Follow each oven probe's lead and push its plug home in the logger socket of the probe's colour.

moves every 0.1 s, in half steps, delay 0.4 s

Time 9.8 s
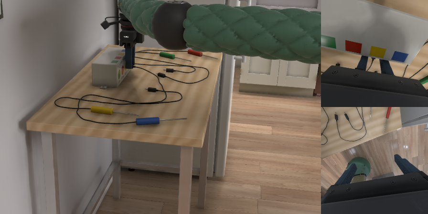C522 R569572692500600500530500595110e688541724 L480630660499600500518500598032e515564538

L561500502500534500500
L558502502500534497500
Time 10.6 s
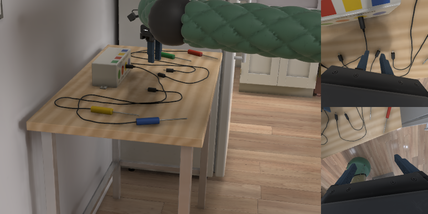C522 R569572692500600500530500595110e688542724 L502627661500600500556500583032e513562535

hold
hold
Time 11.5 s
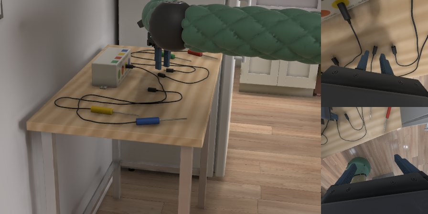C522 R569572692500600500530500595110e688541724 L507635662500600500566500575032e513567535

hold
L500496497500500500468
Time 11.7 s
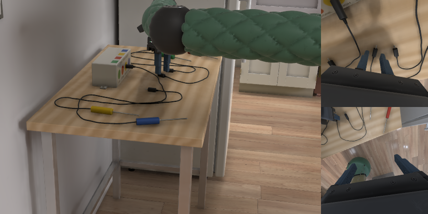C522 R569572692500600500530500595110e688542724 L507639662500600500566500575032e514569535

hold
hold
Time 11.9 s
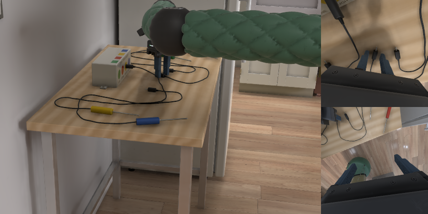C522 R569572692500600500530500595110e688542724 L507640662500600500566500575032e514569536

hold
hold
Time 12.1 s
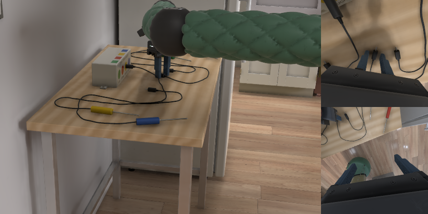C522 R569572692500600500530500595110e688542724 L507640662500600500566500575032e514569536

hold
L503494497
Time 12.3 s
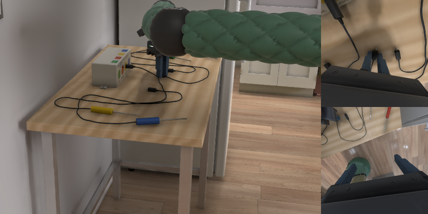C522 R569572692500600500530500595110e688542724 L507640662500600500566500575011e514569536

L502484496
L496468493500498500500
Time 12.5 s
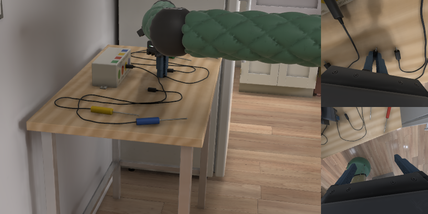C522 R569572692500600500530500595110e688542724 L507640662500600500566500575011e514569536

L490452488500488500500
L484444480500478500500
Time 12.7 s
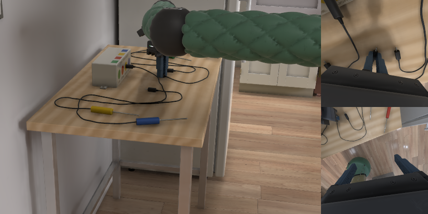C522 R569572692500600500530500595110e688542724 L507640662500600500566500575011e514569536

L471452462502472499500e488484476
L458464442500468500500e482486456
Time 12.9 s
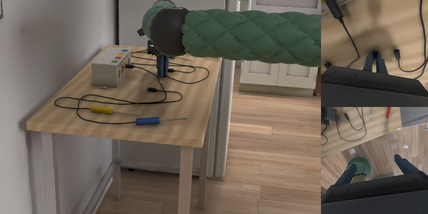C522 R569572692500600500530500595110e688542724 L507639662500600500566500575011e514569535

L449480431500466500500e480494450
L449494431500466500500e482504456
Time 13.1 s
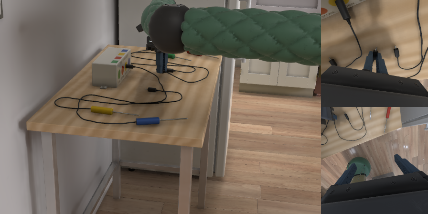C522 R569572692500600500530500595110e688542724 L505633660500600500562500579011e512565533

L444498435500466500500e485508456
L445502442500468500500e488510460
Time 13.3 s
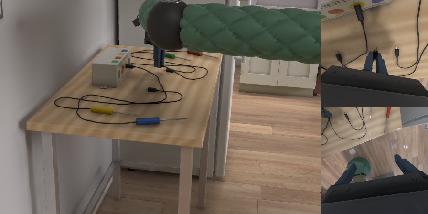C522 R569572692500600500530500595110e688541724 L502629655500600500553500585011e509562527

Re493498501 L447514458500474500500
L454518478498480501500
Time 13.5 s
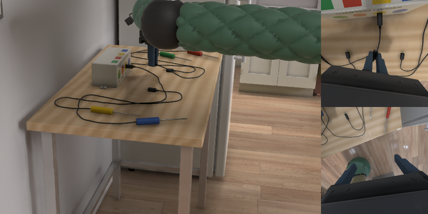C522 R569572691500600500530500595110e688542724 L496628648500600500541500591011e507562520

L467514491
L482516497501498502500
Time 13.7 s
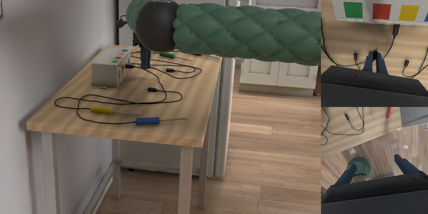C522 R569572692500600500530500595110e688542724 L491627643500600500532500595011e506562517

L492504499
hold
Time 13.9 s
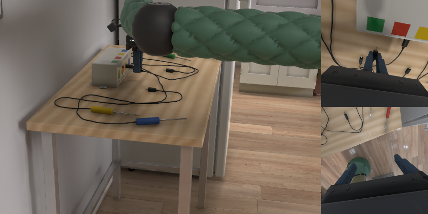C522 R569572692500600500530500595110e688541725 L484630638500600500521500598011e505562513

L500496497
hold
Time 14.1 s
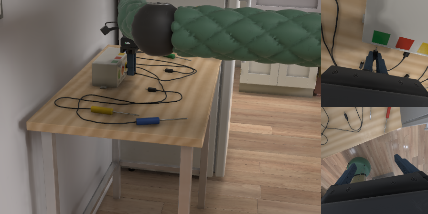C522 R569572692500600500530500595110e688542724 L481632637499600499518501598011e505564513

hold
L497498500
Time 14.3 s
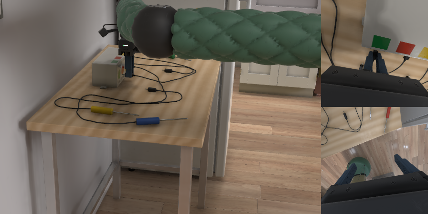C522 R569572692500600500530500595110e688542724 L480633637499600500518500598011e505564513

L494498499
L492498499
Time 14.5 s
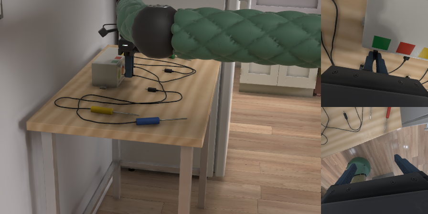C522 R569572692500600500530500595110e688542724 L480632637499600500518500598011e505564513

L492496499
L490496500
L487496500
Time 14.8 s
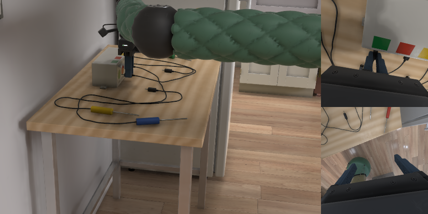C522 R569572692500600500530500595110e688542724 L479633638499600500518500598011e505564513

L486496501
L486498501
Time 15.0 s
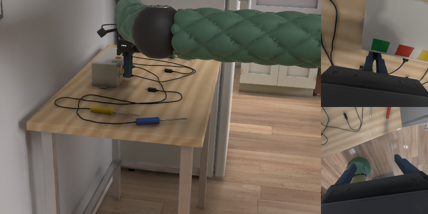C522 R569572692500600500530500595110e688542724 L478633638499600500518500598011e505564514

L483498501
L483498501
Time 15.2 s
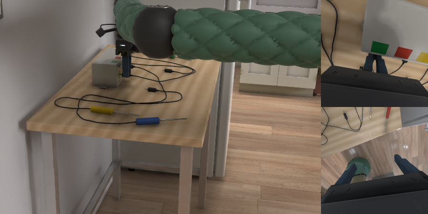C522 R569572692500600500530500595110e688542724 L477633638499600500518500598011e505564514

L486498501
hold
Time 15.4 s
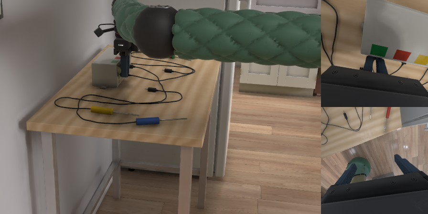C522 R569572692500600500530500595110e688542724 L476633638500600500518500598011e505565515

hold
L494498499
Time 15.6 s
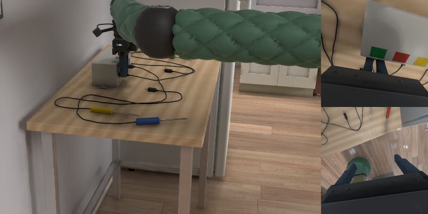C522 R569572692500600500530500595110e688542724 L475633638500600499518501598011e506565516

L502498499
L503498497
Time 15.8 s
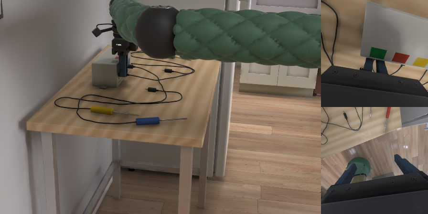C522 R569572691500600500530500595110e688541724 L475633638501600499518501598011e506565516

L503498497501500502500
L503496497
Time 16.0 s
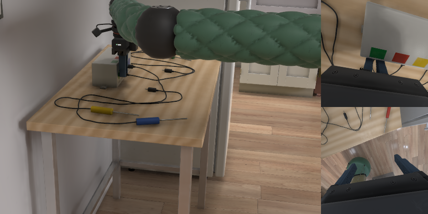C522 R569572692500600500530500595110e687541724 L475633638501600499518501598011e506565516

hold
hold
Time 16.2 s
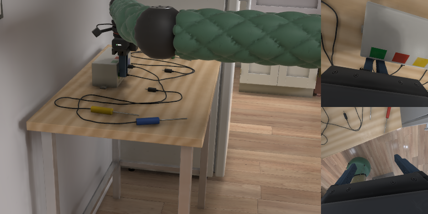C522 R568572692500600500530500595110e687541725 L475633638500600500518500598011e505565515

L499496498
L494496499500500500521
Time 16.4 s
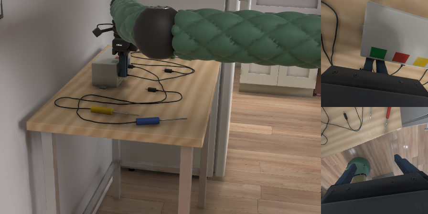C522 R568572692500600500530500595110e688542725 L475633638499600500518500598011e505565515

hold
L499498498
hold
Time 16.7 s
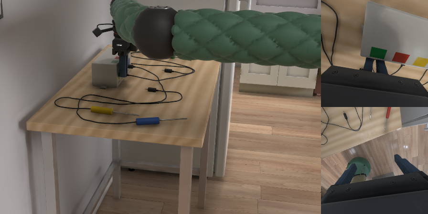C522 R569572692500600500530500595110e688542724 L475633638499600500518500598011e505565515

hold
hold
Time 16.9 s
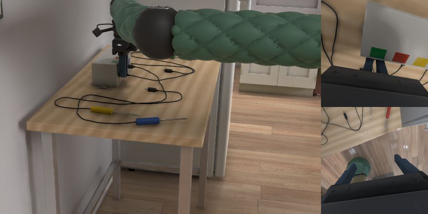C522 R569572692500600500530500595110e688542724 L475633638500600500517500598028e506565515

hold
hold
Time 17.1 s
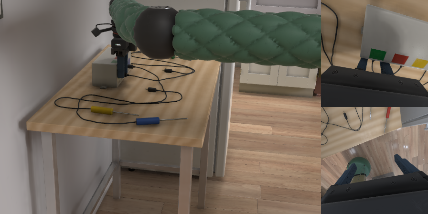C522 R569572692500600500530500595110e688542724 L475633638499600500517500598032e505565515

L506482498
L516468495
L533460483500502500500
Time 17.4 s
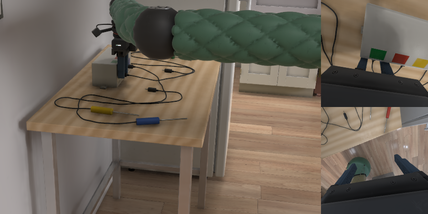C522 R569572692500600500530500595110e688542724 L475633638499600500518500598032e505565515

L550464472500506500500
Re493496501 L566478461500510500500e491492466
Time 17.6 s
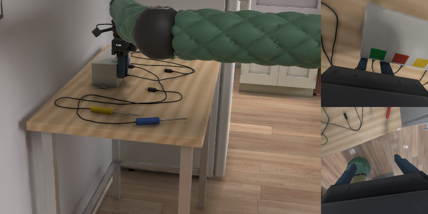C522 R569572692500600500530500595110e688542724 L475633638499600500518500598032e505565515

L577494455500510500500e491500464
Re493498501 L573510456500510497500e493510467
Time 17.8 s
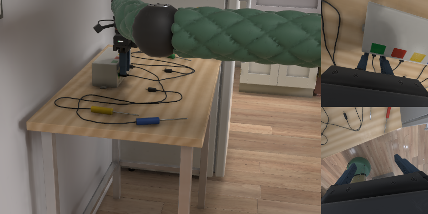C522 R569572692500600500530500595110e688542724 L478628637499600500518500598032e505563513

L561520464500508497500
L544524472499506498500
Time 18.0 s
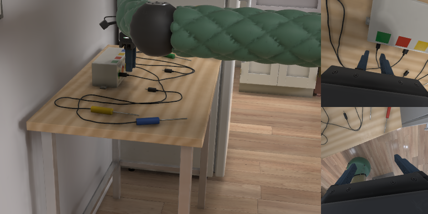C522 R569572692500600500530500595110e688542724 L483625635499600500520500598032e504562510

L526514484499504498500
L516510492
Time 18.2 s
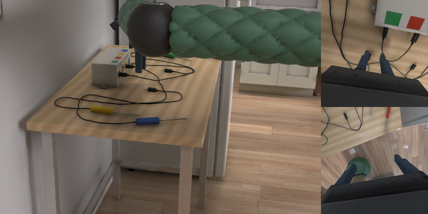C522 R569572691500600500530500595110e688541724 L493626629499600501525500597032e502560502

L506502495500502500500
hold
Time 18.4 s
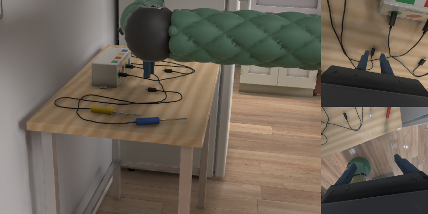C522 R569572692500600500530500595110e688542724 L498629626499600500527500596032e501562499

hold
L502512499
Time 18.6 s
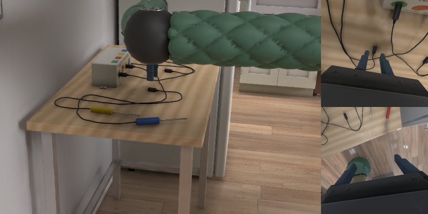C522 R569572692500600500530500595110e688542724 L500631625500600500528500596032e501563499

L502528499
L502536499
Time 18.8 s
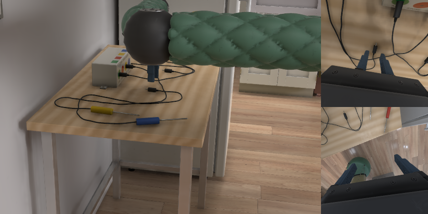C522 R569572692500600500530500595110e688542724 L499631625500600500529500596032e501563498

L502534499
L502524499
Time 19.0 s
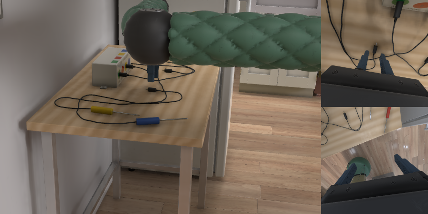C522 R569572692500600500530500595110e688542724 L499631625500600500529500596032e501563498

L500516497
L500506497
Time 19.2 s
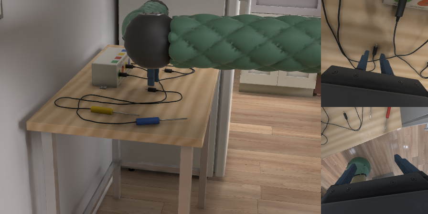C522 R569572692500600500530500595110e688542724 L500636625500600500529500596032e502566499

hold
L502498499500500500468
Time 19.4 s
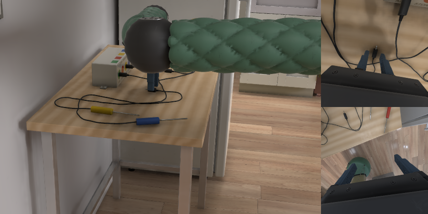C522 R569572692500600500530500595110e688542724 L500639625500600500529500596032e502568499

Le503502513
hold
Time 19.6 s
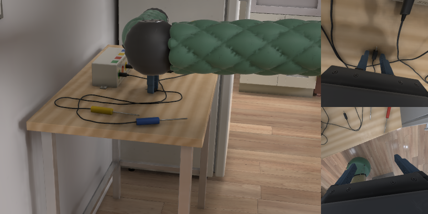C522 R569572692500600500530500595110e688542724 L499641625500600500529500596032e502569499

hold
hold
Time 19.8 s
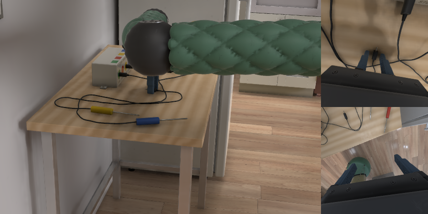C522 R569572692500600500530500595110e688542724 L499641625500600500529500596032e502569499

hold
hold
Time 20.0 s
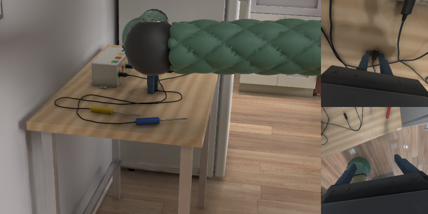C522 R569572692500600500530500595110e688541724 L499641625500600500529500596011e502568499

hold
L501480502
L498462507
L496446521500498500500
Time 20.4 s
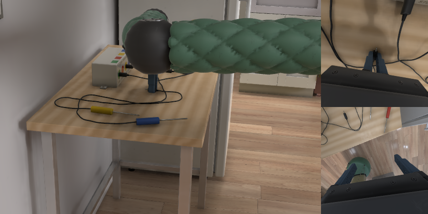C522 R569572692500600500530500595110e688541724 L499641625500600500529500596011e502568499

L493442536500494500500e509478549
L489450566501494502500e517482574
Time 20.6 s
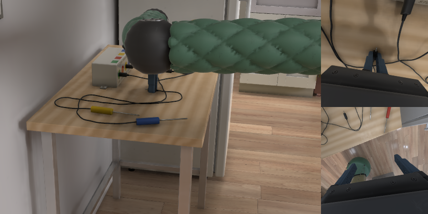C522 R569572692500600500530500595110e688541724 L499639625500600500529500596011e502568499

L486470591501494502500e527494602
Re492498499 L486490607501492502500e540508622
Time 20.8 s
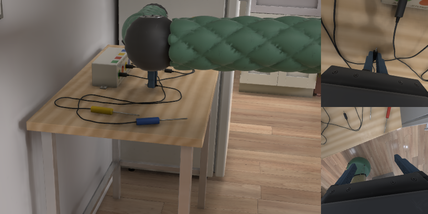C522 R569572692500600500530500595110e688541724 L499634627500600500528500596011e502566501

L483490609501492502500e545508628
L483494602501494502500e552510628
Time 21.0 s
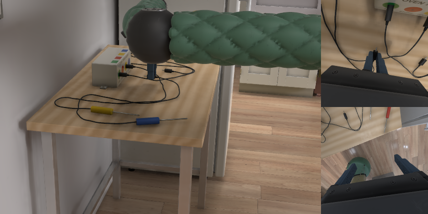C522 R569572692500600500530500595110e688541725 L498628634500600500526500597011e503562508

Re493502501 L480502596501494502500e561518623
L473512574503494503500e555522605
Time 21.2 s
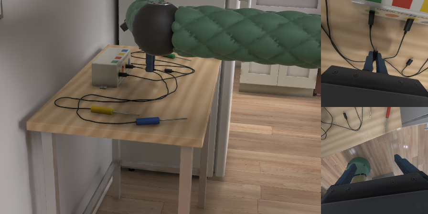C522 R569573692500600500530500595110e688543724 L496628643500600500524500597011e505562513

L468522552503496503500e548528585
L467520527e537522558
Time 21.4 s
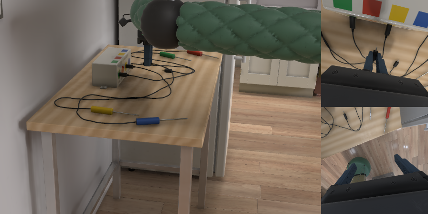C522 R569572692500600500530500595110e688541724 L494627658500600499521501598011e512562532

L476516509
L489506499
